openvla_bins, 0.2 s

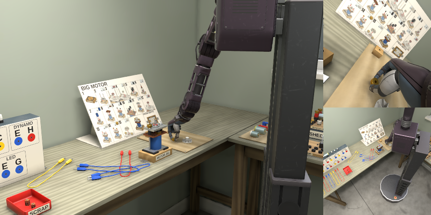R 56 142 1675, 0 96 26, -64 -21 74, 7, tips 12 26 104, 13 53 105, 5 37 57, -8 34 51, -18 33 46. Base. Camera 599, 0 -97 -26

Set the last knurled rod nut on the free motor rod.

127 113 124 128 128 128 0 128 128 128 128 128 128 128 128 127 128 128 127 128 129 127 128 128 128
